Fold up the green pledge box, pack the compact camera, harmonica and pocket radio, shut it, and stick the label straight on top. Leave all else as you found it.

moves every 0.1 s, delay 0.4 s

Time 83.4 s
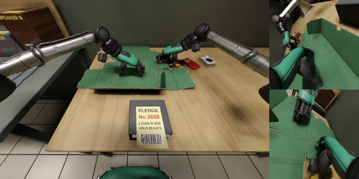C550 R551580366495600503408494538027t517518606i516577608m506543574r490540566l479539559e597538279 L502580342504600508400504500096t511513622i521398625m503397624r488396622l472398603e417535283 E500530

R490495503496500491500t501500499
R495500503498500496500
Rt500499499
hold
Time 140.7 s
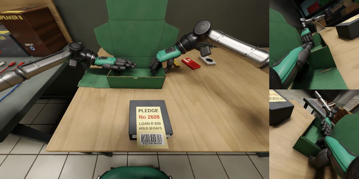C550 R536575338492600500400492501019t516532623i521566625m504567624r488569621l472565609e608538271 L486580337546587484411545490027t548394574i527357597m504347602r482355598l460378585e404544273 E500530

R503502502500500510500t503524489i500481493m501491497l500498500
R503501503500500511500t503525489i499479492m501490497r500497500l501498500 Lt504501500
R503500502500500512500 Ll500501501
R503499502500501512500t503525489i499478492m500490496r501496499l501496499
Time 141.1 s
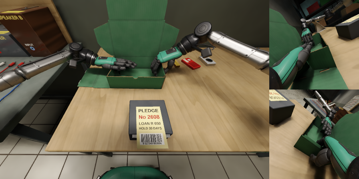C550 R537575338490599500401490501011t515537622i521563625m504564624r487565620l472564609e608539271 L486580338546587484411545490027t548394574i527357597m504347602r482355598l460377585e404544273 E500530

R502499503500501510500t504525488i499478491m500489495r501495499 Lt501500500
R502498503500501507500 Ll500501501
R502498503500501505500t504527486i498477490
R501498503
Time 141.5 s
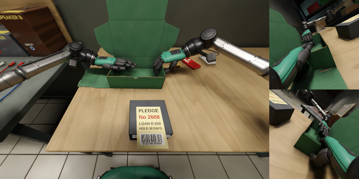C550 R538575338474597500403474500008t515539621i521563625m504563625r487564621l472565610e611542268 L486580337546587484411545490028t550395574i527357597m504347602r482355598l460377584e404544273 E500530

Rt504529485r500494498l500496499
Rt504530484i500476489
Lt502501500
R500497502503503498500t505531483i500475488m501489494e506493495
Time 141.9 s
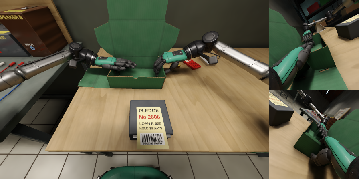C550 R538575337468595500405468499008t515539622i520562625m504563625r488563621l472565609e611545267 L486580337546587484411545490027t550394574i527357597m504347602r482355598l460377585e404544273 E500530

R498496501508504493500
R496496500511505490500 Lt501500500
R496498500513504489500m500489494r501493498
R497500499516503490500
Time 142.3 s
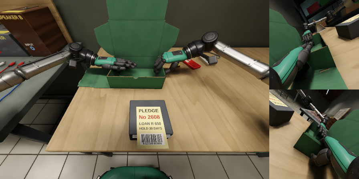C550 R538575337469595500405469499007t515539621i519562625m504562625r487563621l472565609e611545267 L486580337546587484411545490027t550394574i527357597m504347602r482355598l460377585e404544273 E500530

R497501499518502494500 Lt501501500
R499502499518501499500
R500503499518500502500t504531483i499479490m500491496r500494498l501498500
R500502500517500503500 Lt501501501
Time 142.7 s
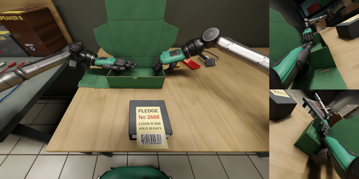C550 R537575338485597517401485500005t516540621i521560624m505561624r488562621l472563609e614540265 L486580337546587484411545490027t551394574i527357597m504347602r482355598l460377585e404544273 E500530

R500502500515499504500t504533483i499477490m500490496l501498500
R500502501509499503500 Lt503501501
Rr501493497l500497500 Lt502500500
hold
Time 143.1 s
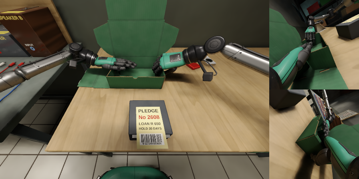C550 R537575337487590542401487497004t516539621i520559624m504560624r488560621l472562609e619540258 L486580338546587484411545490027t549394574i527357597m504347602r482355598l460377585e404544273 E500530

Lt501501500
Rt503533481l500496499 Ll500500501
Lt502501500
Lt502500500
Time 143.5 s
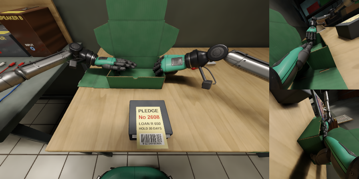C550 R537575337484585551401484495004t516540622i522558624m504559624r488560621l473562609e622542253 L486580337546587484411545490027t550394574i527357597m504347602r482355598l460377585e404544273 E500530

Lt503501500l500502503
R499503502t502528486i498482492m501493496l501496499 Ll501503504
R499508502t501520491i498487494m501495497r500495498
R499512502t500515494i498489496m501496498r500496498l501497499 Lt502501500
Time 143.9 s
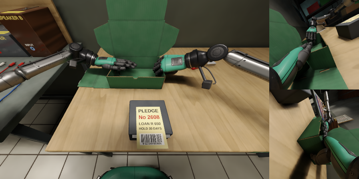C550 R537575337484585550401484495003t516540622i522558624m504559624r488560621l472561609e622542253 L486580338546587484411545490027t549394574i527357597m504347602r482355598l460376585e404544273 E500530

R499516502t499512496i497491497m500497499 Ll499499498
R499519502500500500500t500510497i499492497m500498499r500497498 Lt504501501l499498497
R499520502t501509498i499494498m500499500l501498500 Lt503501501
R500520503t503512496r500501501l501500500 L499521498t503501500l499498497
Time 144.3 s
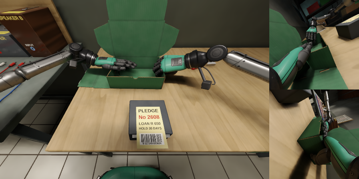C550 R537576338483584551401484495004t516539622i522558624m504559624r488560621l473561609e622542253 L486580338546587484411545490027t548394574i527357597m504347602r482355598l461379588e404544273 E500530

R500520503t503512496 Lt502501500l499498496
R500521503t503511497i500496499 Ll498498496
Rt503510497m499500500r500499500 Lt504501500l498498496
Ll499498496
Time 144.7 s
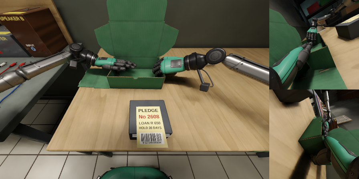C550 R537577338483584552402483494005t514537623i521557624m504559624r487559620l472561609e622543253 L486580338546587484411545490027t549394574i527357597m504347602r482355598l461379587e404545274 E500530

Rt503509497 Ll499498496
Ll500499496
Rt504515494i500492497m501498499r500498499 Lt503501500l500501499
R499522503t505521491i500489495m501496498r501497499 Ll500500497
Rt505522491 Ll499497494
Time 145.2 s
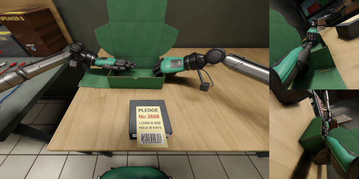C550 R537577338483584551402483495005t513538623i521557624m504559624r487560621l472562609e622543254 L486580338546587484411545490027t548394574i527357597m504347602r482355598l460378586e404545274 E500530

R499523503t505522491i499489496 Ll499495493
R499524503m500496499 Ll500499499
Lt504502500l500501503
Ll501502505
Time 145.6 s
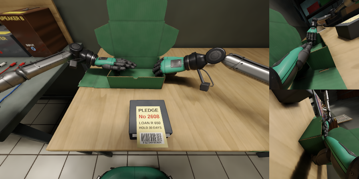C550 R537577338483584551402483495004t513538622i521557624m504559624r487560621l472562609e622543254 L486580338546587484411545489027t548394574i527357597m504347602r482355598l460378584e404545274 E500530

Ll500502504
hold
Lt503501501l500502503
Lt504501501l500502503
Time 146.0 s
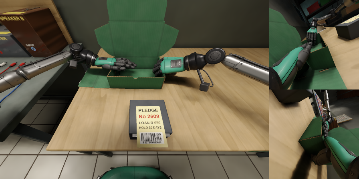C550 R537577338483584551402483496003t512539622i521557624m504558624r488560621l472562609e622543254 L486580338546587483411545489027t548394574i527357597m504347602r482355598l459374580e405545274 E500530

R499506505497499499500t505517494i500491497m500498499r500498500 Lt502500500l500501501
R499513505491499497500t504513496i500494498m500499499r500499500 Lt502501500l500501501
R498516506486499496500t504509497i500495498m500499499l500499500 Lt502501500l500501501
R498514505483499496500t503507498i499496498m501500500
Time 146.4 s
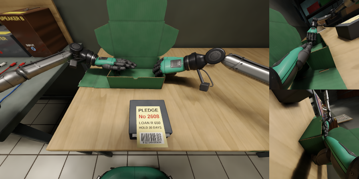C550 R537577338483584551402483496003t512539622i521557624m504558624r488560621l472562609e622543254 L486580338546587483411544489027t548394574i527357597m504347602r482355598l460376583e405544274 E500530

R498509505481499496500t504505499i500496499m500500501 Ll501502502
R498505505481500495500t503505499i500497499 Lt503501500
R498502505481500495500t503504499 Ll500502502
R498500504481500496500t502504499r499500500 Ll500502502
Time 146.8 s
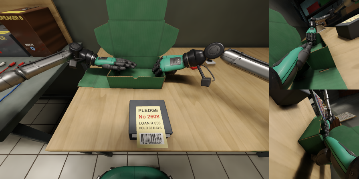C550 R537578338486590541401486497004t512539622i521558625m504559624r488560622l473562609e620543257 L486580338546587484411545490027t548394574i527357597m504347602r482355598l460377584e404544273 E500530

R498499503484500496500i500498499e483492518
Rt501505499
hold
Ri500498500r501499500 Ll499500501
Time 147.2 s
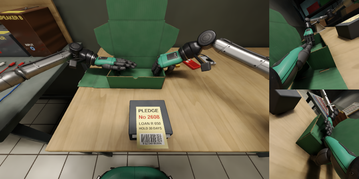C550 R537578338492598517400492500006t514538623i521558625m504559625r488559621l472561609e613541266 L486580337546587484411545490027t548394574i527357597m504347602r482355598l461378586e404544273 E500530

R499502502499499500500
R499502502
Ri500497499 Ll499499499
hold
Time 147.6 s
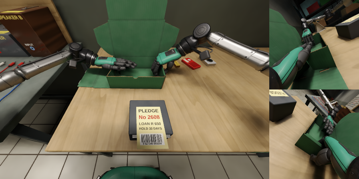C550 R537577338495600504400495501006t514537623i521558625m504559625r487559621l472561609e609539270 L486580337546587484411545490027t548394574i527357597m504347602r482355598l461380587e404544273 E500530

R499501501499501500500t501515495i499492498m500497499r500498499l500499500 Ll500499498
R498499501497501502500t504529487i499485494m500493497r500497499 Ll500499499
R498498501497501504500t507540476i498478490m501489495r500495498l500498500
R499499501498500507500t507540475i498478489l500498500
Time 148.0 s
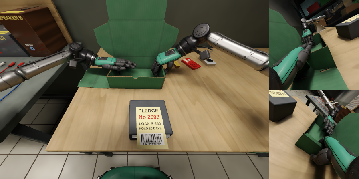C550 R537577338495600503400495500006t514537623i521558625m504559625r488559621l472561609e608539270 L486580337546587484411545490027t548394574i527357597m504347602r482355598l460378586e404544273 E500530

R500499501499500509500t507540475i497477489m501489495
R500499502499500511500r501495498l501497499 Ll499500500
R501499502500500512500
R501498503500501512500t506540475 Ll500501501
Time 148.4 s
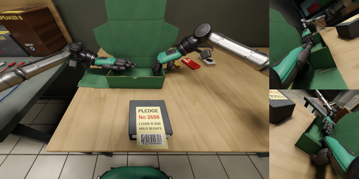C550 R537576337491600500400491501003t514539623i523557625m505558624r488558621l472560609e608540270 L486580337546587484411545490027t549394574i527357597m504347602r482355598l460376583e404544273 E500530

R502497503500502512500
R502495503500502511500m499492495l501498500
R502495504500503510500 Ll500502502
Rt506543474i498479490m500493496r500498499
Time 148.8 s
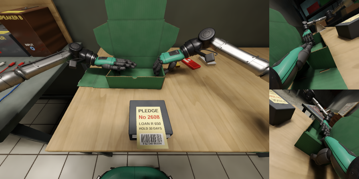C550 R537576337478597500403478500003t514539623i522556625m505557625r488557621l473560609e610543268 L486580337546587484411545490027t549394574i527357597m504347602r482355598l459375583e404544273 E500530

Ll500502502
hold
hold
R500493502505504505500 Ll500501502
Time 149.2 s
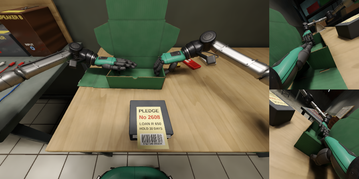C550 R537576337472596499404472499003t514536624i521555625m504555624r488556620l473562609e611545267 L486580337546587484411545490027t548394574i527357597m504347602r482355598l460377584e404544273 E500530

R498492501509505502500
R497493500512505498500 Ll500501501
R497496499515504494500e513491488 Ll500502502
R497499499517504495500e515492484
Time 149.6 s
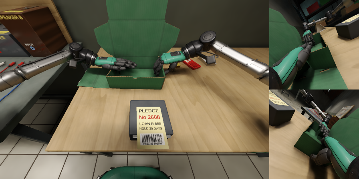C550 R537576337473596499404473499003t514537624i521555625m505555624r488556621l473562609e611545267 L486580337546587484411545490027t549394574i527357597m504347602r482355598l460378585e404544273 E500530

R497502499519503497500 Ll499500500
R498503500519502501500 Ll500500499
R499503500518501503500 Ll500499499
R499503500517500504500t505542473r500495498l501497499
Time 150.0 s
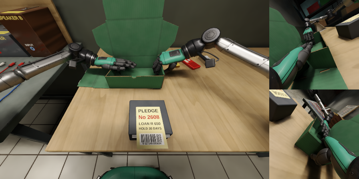C550 R537574337484597518401483500003t514538623i521556625m505557625r488558621l472561609e614542264 L485580338546587485411545490028t550394574i527357597m504347602r482355598l460378587e404544273 E500530

R499503501516499504500
R499501501510499503500
hold
Ll499501500
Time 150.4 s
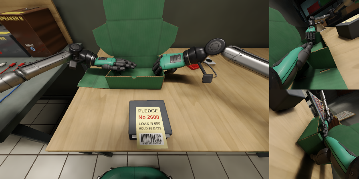C550 R536575337484590541401483498003t514538623i521556625m505557625r488559622l473562610e620542257 L485580338546587485411545489028t550394574i527357597m504347602r482355598l460377585e404544273 E500530

R498499502505500502500t503542474
hold
Ll500501501
hold
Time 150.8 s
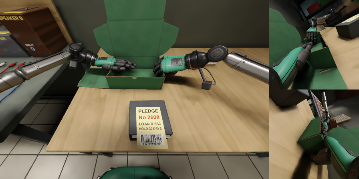C550 R537576336481586548402481496003t515538623i521555625m505557625r487559622l473562609e622543253 L486580338546587485411545490027t549394574i527357597m504347602r482355598l460377585e404544273 E500530

R498500502505499501500t501540476i499481491m500493496
R498506502507498498500t499534482i499485493m500495497r501496499l500497499
R498512502509497495500t497528486i500488495m500497498 Ll501501501
R498514502508497497500t496524489i502490496m500498499r501497499l500498500
R498515502t495521490i500491496
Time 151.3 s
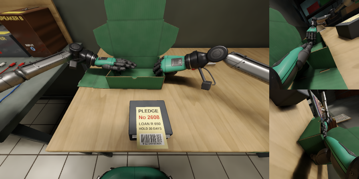C550 R537576336481586548402481496003t515538623i521555625m505557625r487559622l473562609e622543253 L486580338546587485411545490027t549394574i527357597m504347602r482355598l460378585e404544273 E500530

R499519503504499499500t495519492i500492497m500499500 Ll500500501
R499521503t502517494i499491497m500497499r500498499
R499521503t502516495i499492497
Rt502515495 Ll499500500
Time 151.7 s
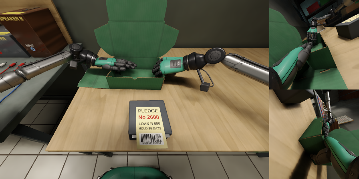C550 R537577337483584551401485493004t515538623i521556625m504557625r488558622l473560609e622544253 L486580338546587484411545490027t549394574i527357597m504347602r482355598l461378585e404544273 E500530

R499522503i500493497m500498499
Rt501515495r500499500
Ll499500500
hold
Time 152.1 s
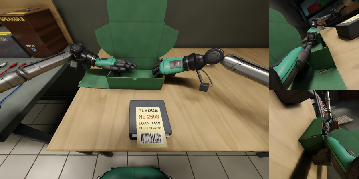C550 R537578338483584551401485493004t516537624i521556625m504557625r488558621l473560609e622544254 L486581338546587484411545490027t548394574i527357597m504347602r482355598l461378586e405545274 E500530

Rt501514496i499494498m500499499
R499523503t500513496
R500524503 Ll500501501
R500525503t500512496i499495498
R501525503
Ri500495498 Ll500501501
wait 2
Rt500511496 Ll500500501
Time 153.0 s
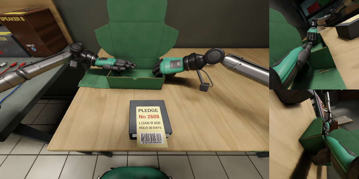C550 R537578338483584551401484493005t516536624i521556625m504557625r488558622l473560609e622544254 L486580338546587484411545490027t548394574i527357597m504347602r482355598l460377585e405545274 E500530

hold
hold
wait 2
R501526503504499498500t501515495i499493497m500498499r500498499
R500526503504499497500t501516494i499492497
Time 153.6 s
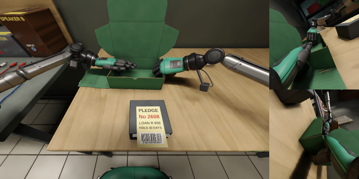C550 R537578338483584551401484493005t516536624i521556625m504557625r488558622l473560609e622544254 L486580338546587484411545490027t548394574i527357597m504347602r482355598l460377585e405545274 E500530

R500527503
R500527503504499497500 L500521499
R500528503504499496500 Ll501500500
hold
hold
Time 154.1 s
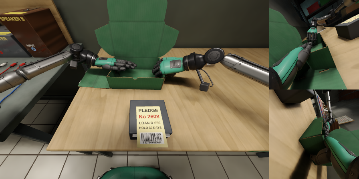C550 R537578338484584551401485493004t516537624i521556625m504557624r488558622l473560609e622544254 L486580338546587484411545490027t548394574i527357597m504347602r482355598l460377585e405545274 E500530

R500529503504500496500 Ll499500499
hold
hold
hold
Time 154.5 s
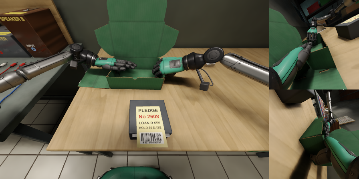C550 R537578338484585551401486492004t516537624i521557625m504557624r488557621l473560609e621544255 L486580338546587484411545489027t548394574i527357597m504347602r482355598l461377586e405545274 E500530

R500528503t500508498i500496499m500499500r500499500 Ll499499497
R500526503505500496500t500501500i500500501m500500501r500500501 Ll499499497
R501525503505500495500t500499500i500501500m500501500r500501500l500501500 Ll499499496
R501525503505501493500t500499500i500502500m500502500r500502500l500502500 Ll499498495
R502524503505501491500t500498499i500502499m500503499r500503499l500503500 Ll499498495
R502524503505501491500t500497500i500502500m500503500r500503500l500504500 Ll499497494
